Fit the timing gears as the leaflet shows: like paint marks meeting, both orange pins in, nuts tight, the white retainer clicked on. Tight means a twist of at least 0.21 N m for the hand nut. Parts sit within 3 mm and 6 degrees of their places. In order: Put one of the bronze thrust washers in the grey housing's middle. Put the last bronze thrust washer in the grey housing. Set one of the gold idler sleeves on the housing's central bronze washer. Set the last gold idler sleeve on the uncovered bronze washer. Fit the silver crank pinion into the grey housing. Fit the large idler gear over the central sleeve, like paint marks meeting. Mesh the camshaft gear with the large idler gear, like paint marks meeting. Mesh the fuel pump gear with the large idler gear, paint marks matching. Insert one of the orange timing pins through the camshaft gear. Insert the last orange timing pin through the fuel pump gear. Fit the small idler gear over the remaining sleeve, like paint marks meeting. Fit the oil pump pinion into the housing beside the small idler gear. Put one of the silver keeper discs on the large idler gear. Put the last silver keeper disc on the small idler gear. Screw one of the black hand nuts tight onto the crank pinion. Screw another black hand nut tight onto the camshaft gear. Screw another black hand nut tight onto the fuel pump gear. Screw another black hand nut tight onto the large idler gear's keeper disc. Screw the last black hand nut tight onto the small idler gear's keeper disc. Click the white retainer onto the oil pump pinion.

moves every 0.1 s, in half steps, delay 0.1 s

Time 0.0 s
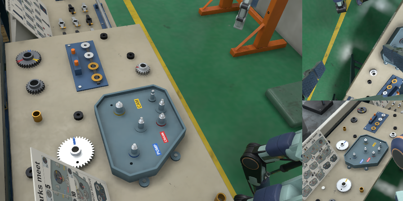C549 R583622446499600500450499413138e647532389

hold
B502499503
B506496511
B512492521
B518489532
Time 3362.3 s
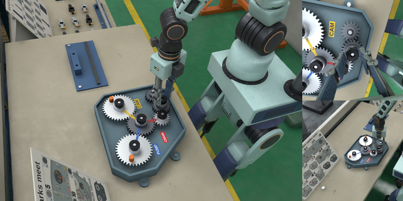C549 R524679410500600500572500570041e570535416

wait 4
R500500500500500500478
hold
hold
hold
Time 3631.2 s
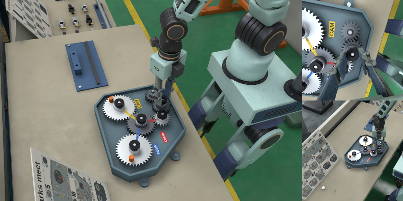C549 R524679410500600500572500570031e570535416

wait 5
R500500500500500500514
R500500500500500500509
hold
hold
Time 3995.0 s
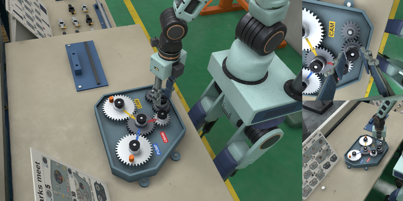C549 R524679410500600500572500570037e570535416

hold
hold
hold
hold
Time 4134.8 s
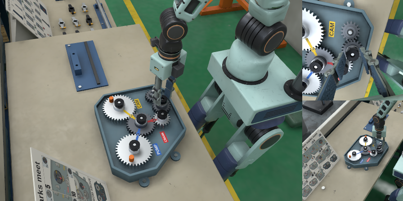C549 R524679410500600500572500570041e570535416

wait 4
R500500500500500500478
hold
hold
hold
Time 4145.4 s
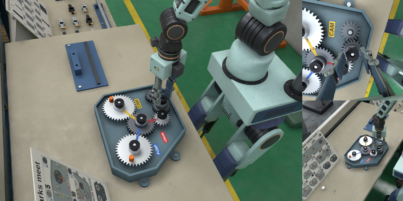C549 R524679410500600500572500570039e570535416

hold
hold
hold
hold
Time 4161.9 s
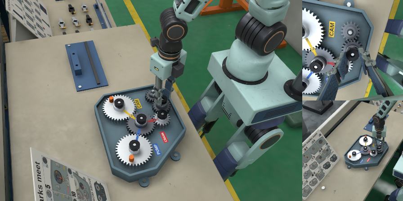C549 R524679410500600500572500570031e570535416

R500500500500500500509
hold
hold
hold
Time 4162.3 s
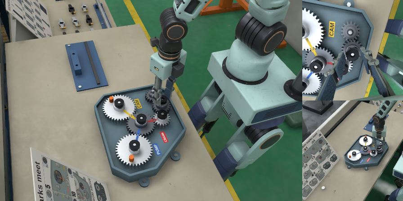C549 R524679410500600500572500570040e570535416

hold
hold
hold
R500500500500500500478
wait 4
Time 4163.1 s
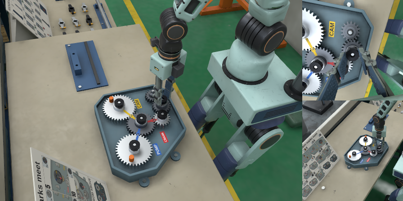C549 R524679410500600500572500570032e570535416

hold
hold
hold
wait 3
R500500500500500500515
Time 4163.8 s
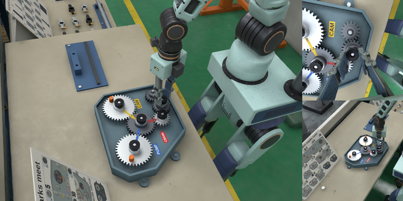C549 R524679410500600500572500570031e570535416

R500500500500500500509
hold
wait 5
R500500500500500500478
hold
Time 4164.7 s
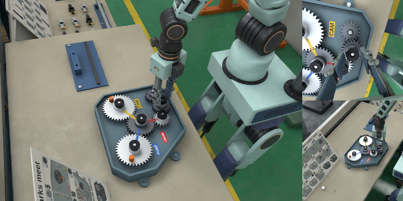C549 R524679410500600500572500570040e570535416

hold
hold
hold
hold
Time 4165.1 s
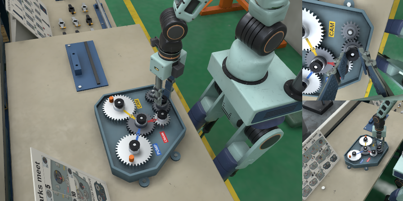C549 R524679410500600500572500570032e570535416

hold
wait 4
R500500500500500500515
R500500500500500500509
hold
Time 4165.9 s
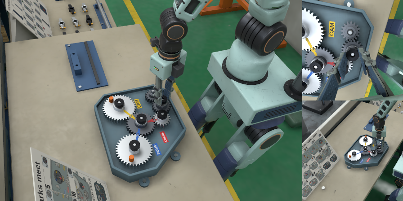C549 R524679410500600500572500570032e570535416

hold
hold
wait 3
R500500500500500500478
hold
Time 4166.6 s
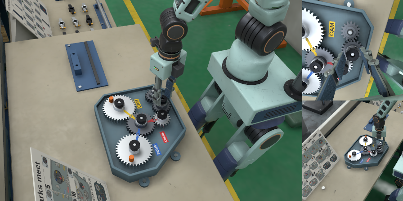C549 R524679410500600500572500570040e570535416

hold
hold
hold
hold
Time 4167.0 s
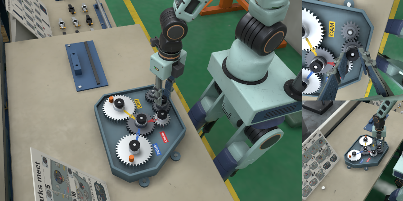C549 R524679410500600500572500570031e570535416

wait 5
R500500500500500500515
R500500500500500500509
hold
hold
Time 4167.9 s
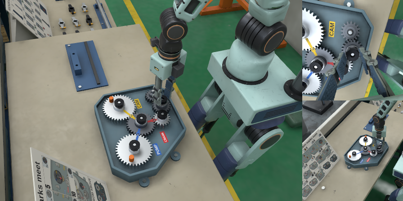C549 R524679410500600500572500570041e570535416

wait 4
R500500500500500500478
hold
hold
hold
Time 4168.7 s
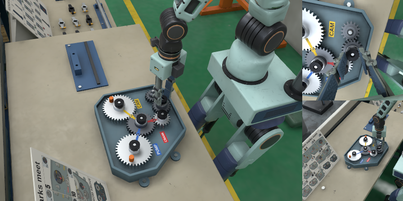C549 R524679410500600500572500570032e570535416

hold
hold
hold
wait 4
R500500500500500500514
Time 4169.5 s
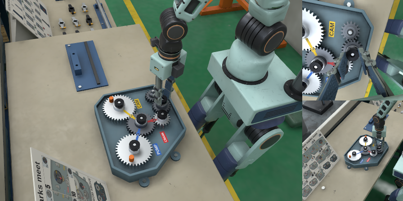C549 R524679410500600500572500570031e570535416

R500500500500500500509
hold
hold
hold
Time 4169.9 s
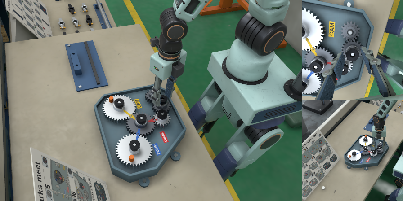C549 R524679410500600500572500570045e570535416

hold
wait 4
R500500500500500500478
hold
hold
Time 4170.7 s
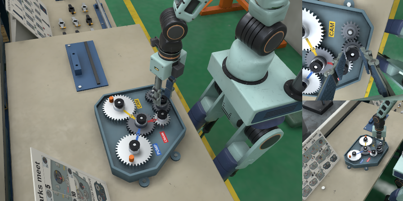C549 R524679410500600500572500570040e570535416

hold
hold
hold
hold
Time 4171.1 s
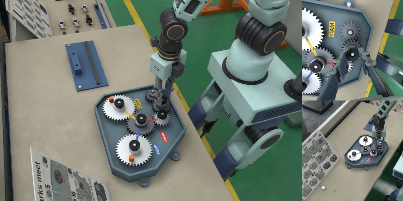C549 R524679410500600500572500570031e570535416

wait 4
R500500500500500500515
R500500500500500500509
hold
hold
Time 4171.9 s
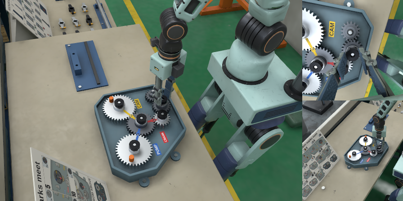C549 R524679410500600500572500570038e570535416

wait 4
R500500500500500500478
hold
hold
hold
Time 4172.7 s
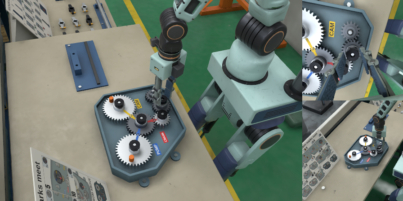C549 R524679410500600500572500570035e570535416

hold
hold
hold
hold
